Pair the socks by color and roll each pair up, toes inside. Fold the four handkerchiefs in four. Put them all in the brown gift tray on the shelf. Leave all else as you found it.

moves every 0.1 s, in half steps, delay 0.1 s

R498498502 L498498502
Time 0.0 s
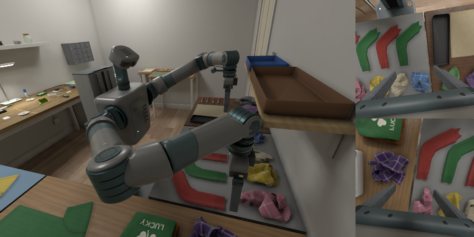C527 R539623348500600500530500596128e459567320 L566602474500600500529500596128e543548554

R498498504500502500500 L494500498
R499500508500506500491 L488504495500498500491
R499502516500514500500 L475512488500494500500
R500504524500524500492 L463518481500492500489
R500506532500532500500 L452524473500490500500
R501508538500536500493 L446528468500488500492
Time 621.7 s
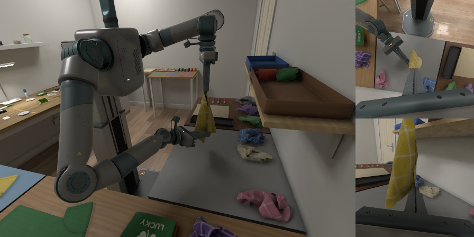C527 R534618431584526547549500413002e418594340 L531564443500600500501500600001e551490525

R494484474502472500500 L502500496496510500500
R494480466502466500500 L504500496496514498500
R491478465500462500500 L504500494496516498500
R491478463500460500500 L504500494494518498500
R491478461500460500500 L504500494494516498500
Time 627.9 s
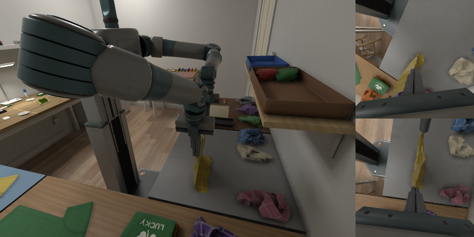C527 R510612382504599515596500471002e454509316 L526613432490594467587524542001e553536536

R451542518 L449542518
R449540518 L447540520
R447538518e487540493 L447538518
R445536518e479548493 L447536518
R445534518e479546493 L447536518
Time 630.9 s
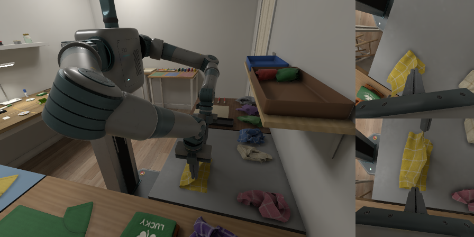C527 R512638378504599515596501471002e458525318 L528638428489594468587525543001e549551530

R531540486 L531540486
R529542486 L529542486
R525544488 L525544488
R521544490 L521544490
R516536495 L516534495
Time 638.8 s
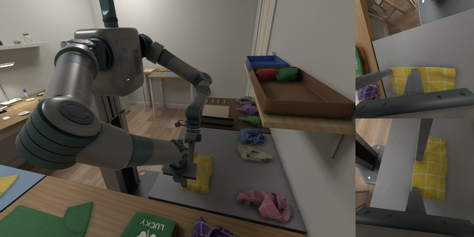C527 R499652383510594533596500471000e445536314 L508652412487590459527543586000e538574521

L516500551
L516500553
L516500553
L516498553
L516498551
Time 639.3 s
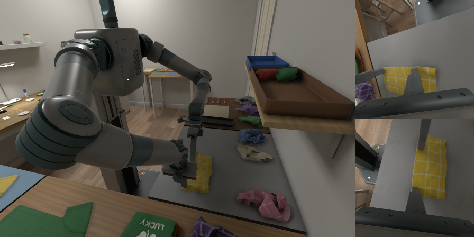C527 R499652383510594533596500471000e445536314 L512652423487590459527543586000e539572533

L516500551
L516500549
L513500543
R498506502 L511500535
L506500522
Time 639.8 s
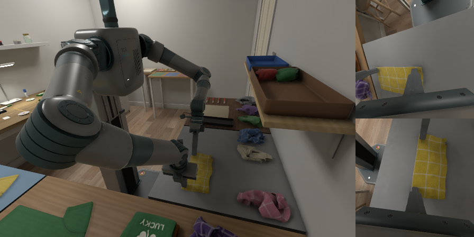C527 R499652383510594533596500471000e445536314 L515652433487590459527543586000e539570541

hold
R498504502
hold
hold
R498500502 L500496502502500500510
R498492500 L500490502502500500508
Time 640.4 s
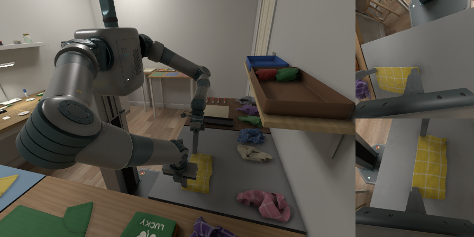C527 R499652383510594533596500471000e445536314 L516652435487590459527543586000e539569543

R496478498 L502486506506500498500
R496464498502500498510 L504474504506500498503
R494458504505498492506 L504468502508500497500
R491460511509496485504 L506470502510500497506
R489466521514494477500 L512478499514500495500
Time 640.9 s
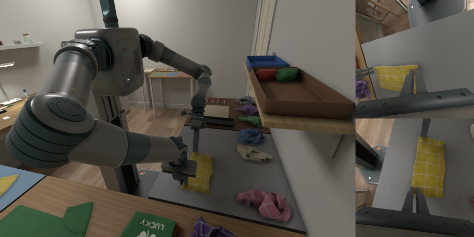C527 R498647382512593535596498471002e439533312 L517648436488592463527539588014e542566541

R488470527520492470504 L516486497518500495505
R488474531524492468500 L518494495520500495500
R486476533524490466500 L520496495520500493506
R486478535520492467500 L520498495522500492500
R483478539518492465503 L522496494522500492505
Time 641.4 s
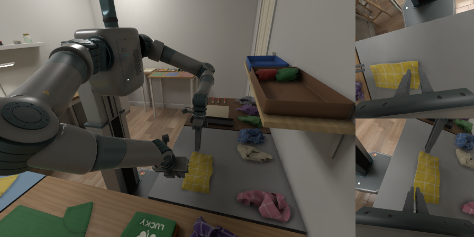C527 R496641388529582549595481476006e425534309 L520646434492597476528525593025e545561530

R481478543515492463500 L522496494522500492500
R477480544515492463503 L520496495520500493505
R477484542512494467500 L518496495518500495500
R479488538510496469500 L514498495516500495500
R480490533508496473500 L512496497512500495500
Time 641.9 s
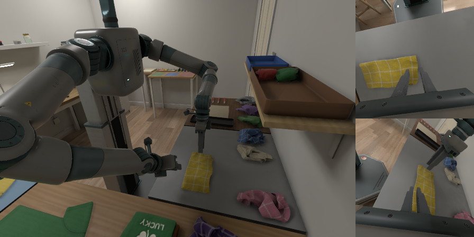C527 R492637396546566560588459478012e412541309 L525645433497600491529509595035e546557518

R482492529506498477500 L508498499508500497500
R484494525503498480500 L506498500506500498500
R483498521501500482503 L504500502504500500503
R483498521501500482500 L502498500
R483498519503502484500 L500498502502500500500
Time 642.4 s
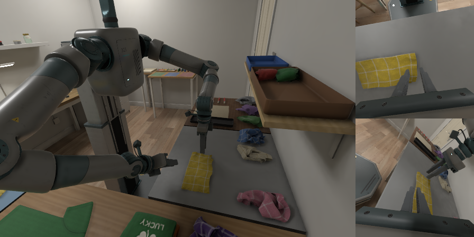C527 R488636401555555562581445478015e400549313 L527645432499600497529503596038e546556514

R483498521503502484500
R481500517501502484500 L500498502
R481502517499502482500
R481502517499504482500
R481502517499504482504
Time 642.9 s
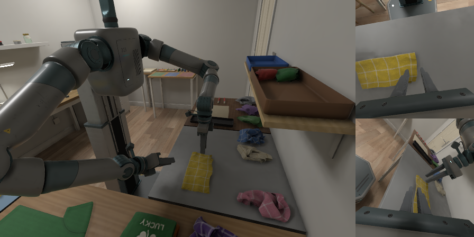C527 R485636405562547562573436476015e388558318 L527645432499600498529502596038e546556514

R477504518497506482500
R475508516495508480500
R471510516493510480500
R465514517490514477500
R461516515488518473504e388554594 L498498502
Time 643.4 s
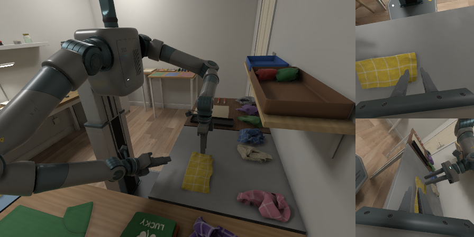C527 R480638408572540557561425475019e370568329 L527645432499600498529502596038e546556514

R457522511482522473500e380552611
R456524503478524475500
R456526499476526480500
R458524497475528482504e401528629
R462524495473528484500
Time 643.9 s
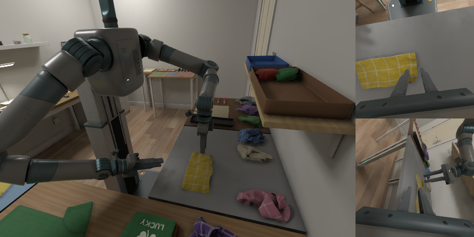C527 R471643409586531539542412478027e345577355 L527645432499600498529502596038e546556514

R464524495473528486500
R467522492471528488500e433518635
R469522492471530492503e443516634
R471520492471530494500e457512625
R471520494473528494500e468510611
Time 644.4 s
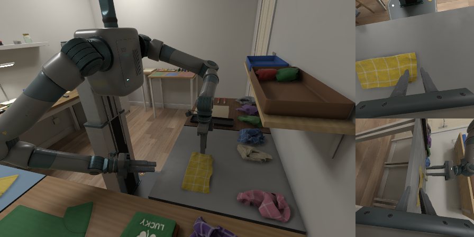C527 R464648408595528516530405489030e333580378 L527645432499600498529502596038e546556514

R478514496478522496500e480508584
R484510497486516497500
R492504499492510499500
hold
hold
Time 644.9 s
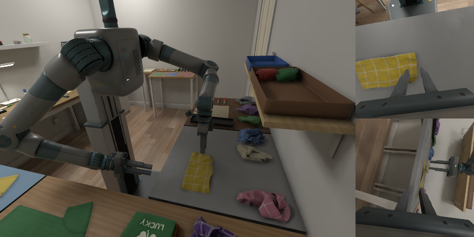C527 R459651406596526496526404499030e328582396 L527645432499600498529502596038e546556513

hold
L498502502
L498508502500500498497
L498518502
L496524502
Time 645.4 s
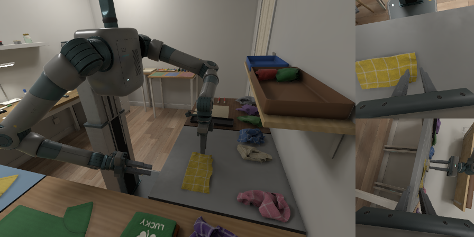C527 R459651406596526496526404499030e328582396 L527646432499600498529502596035e546557513

L496528504
L496528504
L498524502
L498516502
L498508500498500500500
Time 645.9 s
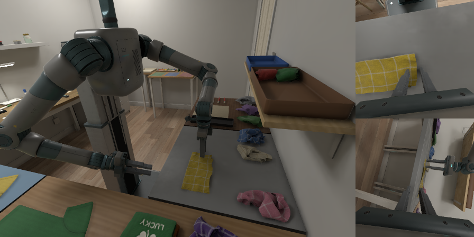C527 R459651406596526496526404499030e328582396 L527652432500600498529502596035e544560513

hold
hold
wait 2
L498500502
L498504502
hold
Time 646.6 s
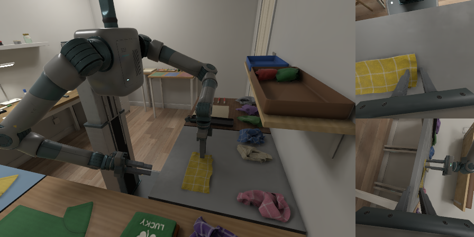C527 R459651406596526496526404499030e328582396 L527653432499600497529503596035e544561513

L500504502
L500506502
hold
hold
L500504502500500500495
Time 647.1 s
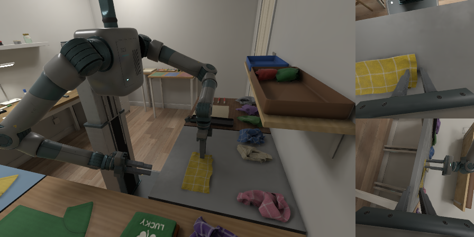C527 R459651406596526496526404499030e328582396 L527653432499600497530503595035e544561513

L500504500
L498504500500500500494
L498504498
L498504498500500500493
L498504496
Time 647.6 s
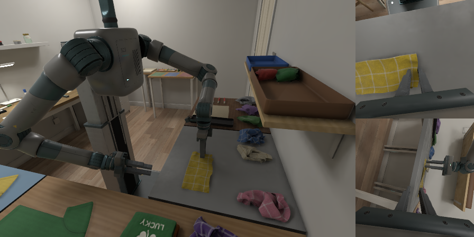C527 R459651406596526496526404499030e328582396 L526653431499600497530504595018e544561513

L498504494498500500495
L496502494
L496504494496500500495
L496504494496500500500
L495504492496500500495
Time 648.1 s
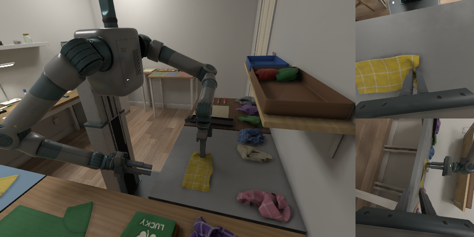C527 R459651406596526496526404499030e328582396 L526653430499600495530505595010e544561513

L495502492
L495502492
hold
L498504498
hold
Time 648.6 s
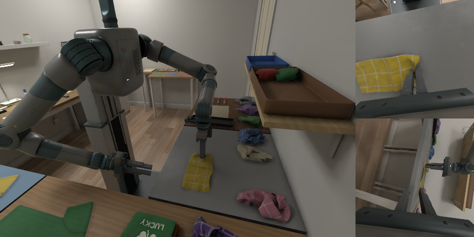C527 R459651406596526496526404499030e328582396 L526653429499600494530506595008e543562512

L498504500
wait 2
L498496498
L498486496502500500500
L495468492506498500500
L495452490508498497500
L493444484508500497500
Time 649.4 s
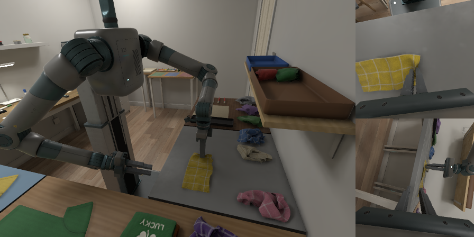C527 R459651406596526496526404499030e328582396 L525649427499600497529503596008e544559509

L492444478506500500500
L490446471504500500500
L488450467
L485456461
L485464457
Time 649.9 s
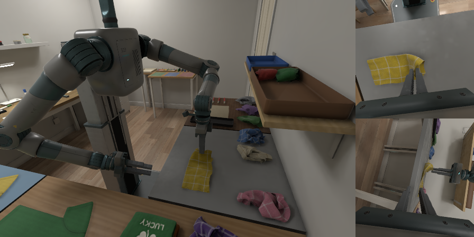C527 R459651406596526496526404499030e328582396 L523638421500600500529500596008e544553501

L484470451
L482476447
L480482443
L482486443
L482492443
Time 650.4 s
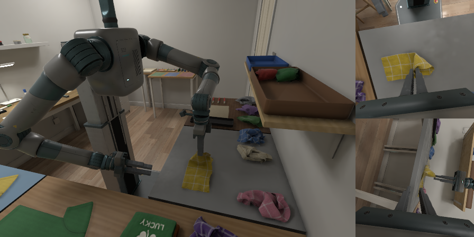C527 R459651406596526496526404499030e328582396 L520633410500600500529500596008e542551492

L482500445
L480508445
L480512445
L482516445
L484520447
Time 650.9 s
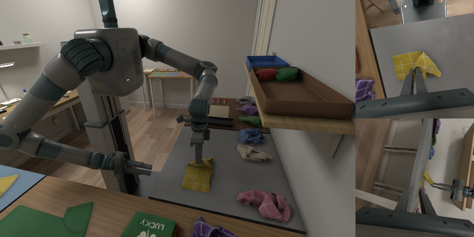C527 R459651406596526496526404499030e328582396 L516635396499600500529500596008e535551477

L484528451
L485536457
L485542461
L487544465
L490548471
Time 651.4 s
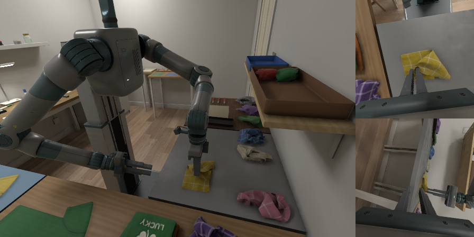C527 R459651406596526496526404499030e328582396 L513643385499600500529500596008e526556467

L490548479
L495540486
L495528492
L498514496
hold
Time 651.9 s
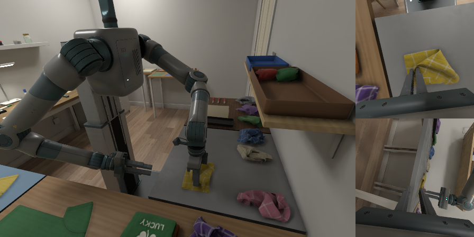C527 R459651406596526496526404499030e328582396 L512652382500600500529500596008e520560463

hold
hold
L500490504
L500480506
L503464512
L503454516
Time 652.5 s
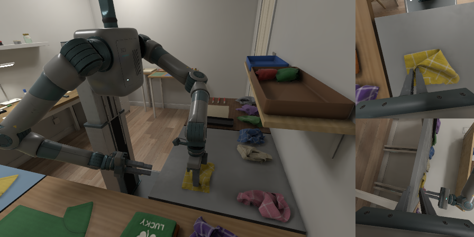C527 R459651406596526496526404499030e328582396 L512650382500600500529500596008e522559464

L508446524
L508446531
L509448537
L511452541e535482538
L511458545
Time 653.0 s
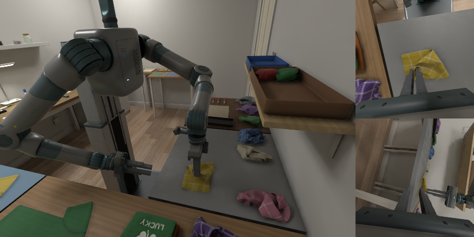C527 R459651406596526496526404499030e328582396 L513639388500600499529501596008e530553471

L514464551
L514472557
L516478559
L516482559
L516486559
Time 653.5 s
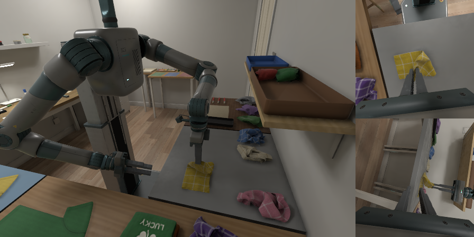C527 R459651406596526496526404499030e328582396 L517632399500600499529501596008e538550482

L514494559
L516504561
L516510561
L516516559
L514520557
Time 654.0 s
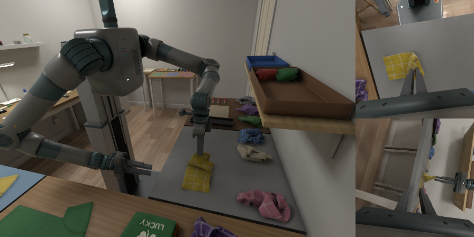C527 R459651406596526496526404499030e328582396 L521632412500600499529501596008e543550494

L514524555
L514530553
L513538547
L511544543
L511546539
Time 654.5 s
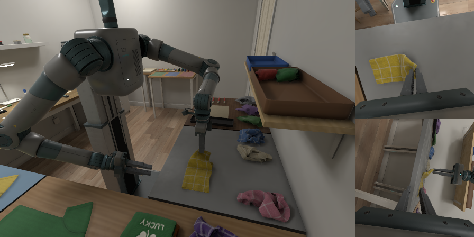C527 R459651406596526496526404499030e328582396 L524639423500600500529501596008e545553504

L508548533
L506548528
L505540520
L501530512
L500516506
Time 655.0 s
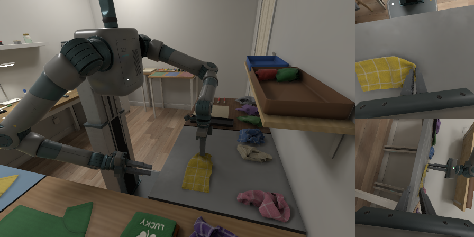C527 R459651406596526496526404499030e328582396 L526650429500600500529500596008e544559509

hold
hold
hold
L500498506
L501498508500500500511
L503496512
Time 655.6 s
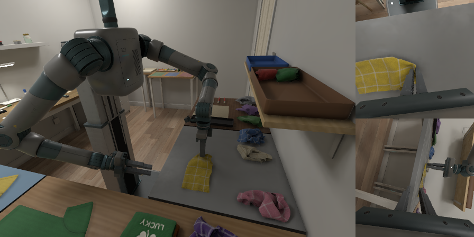C527 R459651406596526496526404499030e328582396 L526651430500600500529500596008e544559510

L503496516500500500518
L505496520
L503494520500500500508
L503482514
L500468506500500500504
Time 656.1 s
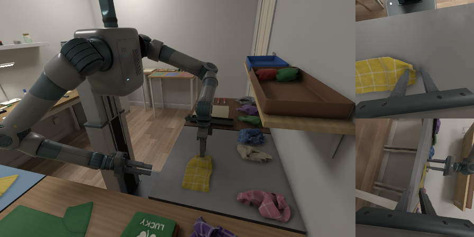C527 R459651406596526496526404499030e328582396 L527651433500600500529500596040e545558513

L498460498500496500500
L495460490500490500500
L490470479500480500500
L490482469500468500505
L487494463500460500500
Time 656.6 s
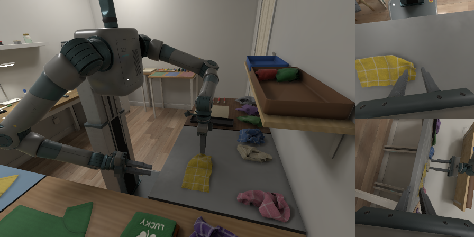C527 R459651406596526496526404499030e328582396 L527644432500600500524500597044e546555512

L485498459500458500500
L485500459500458500500
L485498459500456498505
L485498459500456498500
L485498459500456500500
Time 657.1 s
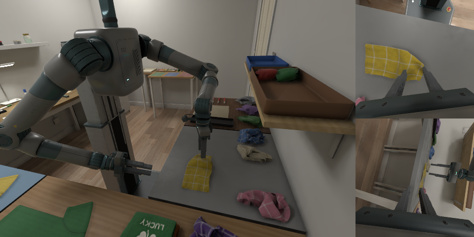C527 R459651406596526496526404499030e328582396 L524643423500600500492500600054e543558503

L485500459498456500500
L485500459498456500504
L485498459498458498500
L487498459500458498500
L487498459500458500500e475520462
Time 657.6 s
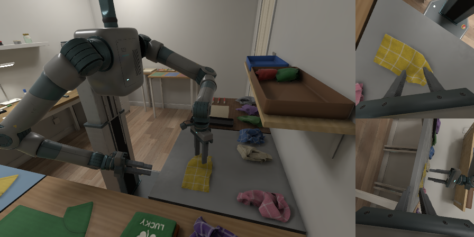C527 R459651406596526496526404499030e328582396 L521643412500600500456500590058e538562493

L485498459500456500505
L485498459500456500500
L487498459500456498500
L487500459498456498500
L485500459498458500504
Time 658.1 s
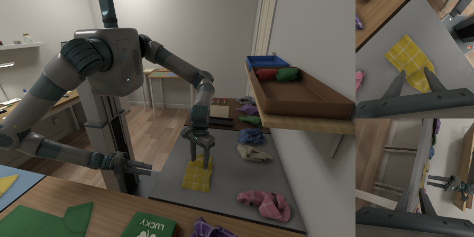C527 R459651406596526496526404499030e328582396 L518643402500600501429500570063e532566484

L485500461498458500500
L487502461500458500500
L487512465500456498500
L490522471500458498503
L490524479498466498500
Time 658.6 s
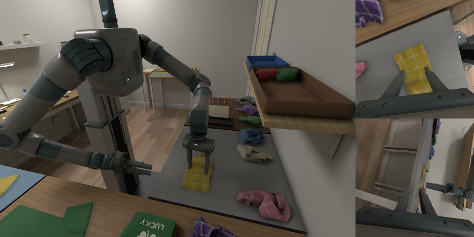C527 R459651406596526496526404499030e328582396 L515645393500600501410500543070e525568476

L495518486498476500500
L496510494
hold
hold
hold
